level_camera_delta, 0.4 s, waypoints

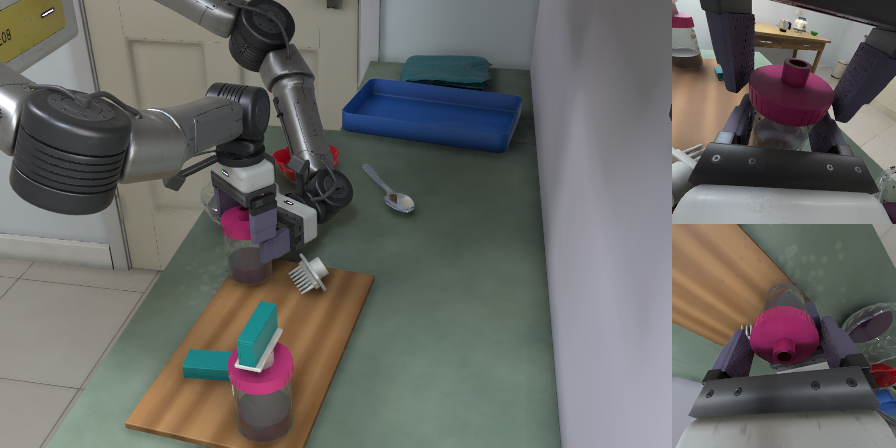R -138 580 955, 0 100 0, -61 0 79, 83. L -135 620 958, -65 0 -76, -76 0 65, 66. Base. Camera 690, 0 53 85, 100 1 0

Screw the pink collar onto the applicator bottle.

R500500500500500500460 L500500500500500500496 B500500500
